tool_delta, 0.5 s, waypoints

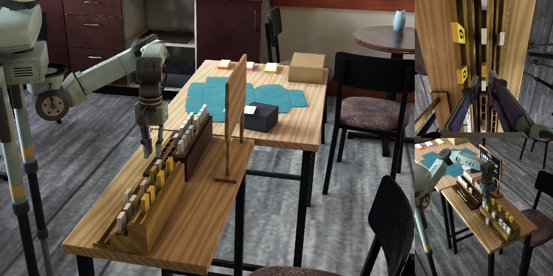R -158 703 1390, 0 100 0, -97 0 24, 19. Base. Camera 852, 0 43 90, 100 0 0

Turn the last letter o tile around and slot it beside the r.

R584499516501500500500 B500500500
